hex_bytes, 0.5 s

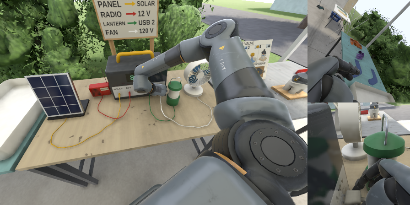R 39 474 563, -2 77 63, 100 8 -6, 9, tips 14 29 123, 25 63 125, 6 45 64, -14 43 57. L -555 121 -168, -16 25 95, 97 -15 21, 96, tips 17 13 122, 29 -106 123, 6 -107 125, -18 -107 121. Base. Head -32 46. Camera 539, 0 72 69, 100 0 0

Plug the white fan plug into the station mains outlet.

8527E6846800800800FFF7D77F9806800800800800800800800800800800800800800800800000800800800800800800800800800800800800800800800800800
